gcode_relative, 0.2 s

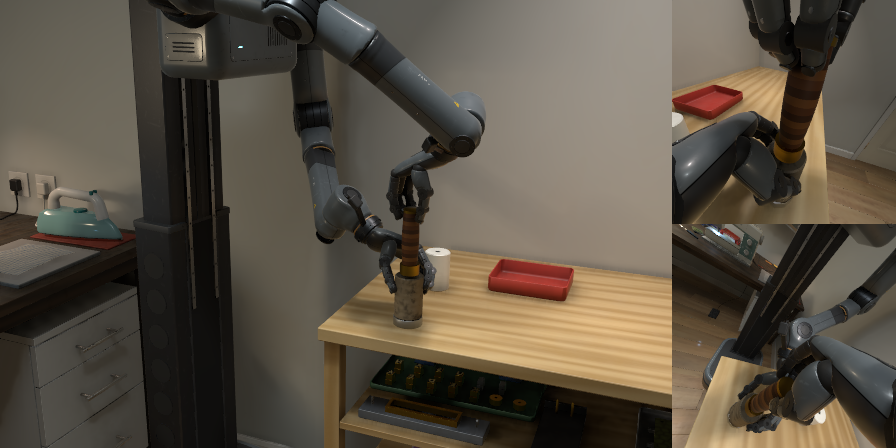R 474 -10 229, 0 -2 -100, -96 27 0, 28, tips 16 23 124, 25 67 125, 6 66 126, -14 59 121. L 476 -6 81, 45 -54 -72, -76 -65 1, 46, tips 17 -16 123, 26 -77 125, 6 -80 124, -15 -74 121. Base. Camera 1063 -1260 601, -50 82 -28, 86 52 0

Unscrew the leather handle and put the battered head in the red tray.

T1 G91 G1 X-1.9 Y0.3 Z0.0 A0.2 B-0.1 C-24.3 S38.5
T1 M100 (thumb) 0.3 -2.5 0.0
T1 M100 (index) 1.1 3.6 0.0
T1 M100 (middle) 0.0 8.7 -0.8
T1 M100 (ring) -1.2 10.9 0.0
T2 G91 G1 X0.0 Y0.0 Z0.0 A0.0 B0.0 C0.0 S31.3
